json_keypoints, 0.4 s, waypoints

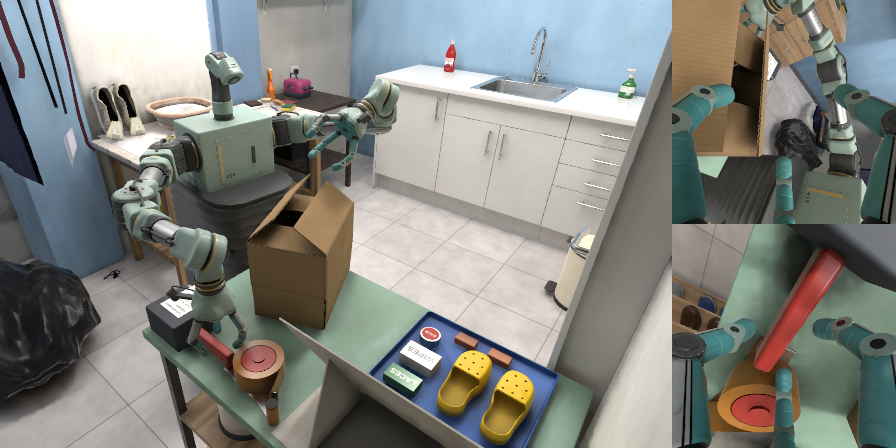R 624 -399 835, -1 0 -100, -12 99 0, 60, tips 0 -38 147, 33 19 146, -33 19 146. L 517 -8 1150, -7 -88 -46, -4 -46 89, 100, tips 0 58 146, 50 -29 147, -51 -29 147. Base. Camera 1308 -697 1544, -63 60 -50, 68 73 1
{"right": {"points": [625.1, -399.0, 955.1, 629.3, -438.8, 835.1, 619.7, -359.3, 835.1], "thumb": [0.0, -38.0, 146.8], "index": [33.0, 19.4, 146.4], "middle": [-33.0, 18.9, 146.3]}, "left": {"points": [525.7, 98.3, 1205.4, 514.9, -35.5, 1203.0, 519.1, 20.3, 1096.3], "thumb": [0.0, 58.0, 146.4], "index": [50.0, -29.1, 146.6], "middle": [-50.9, -29.5, 146.5]}, "base": [0.0, 0.0, 0.000]}

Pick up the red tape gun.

{"right": {"points": [623.5, -399.0, 917.2, 628.7, -438.9, 797.2, 618.9, -359.2, 797.1], "thumb": [0.0, -37.9, 146.8], "index": [32.1, 19.0, 146.4], "middle": [-32.7, 18.8, 146.2]}, "left": {"points": [524.5, 98.0, 1206.2, 513.6, -35.9, 1203.9, 517.9, 20.0, 1097.0], "thumb": [0.0, 58.3, 146.2], "index": [50.3, -29.4, 146.6], "middle": [-50.6, -29.2, 146.5]}, "base": [0.0, 0.1, 0.000]}
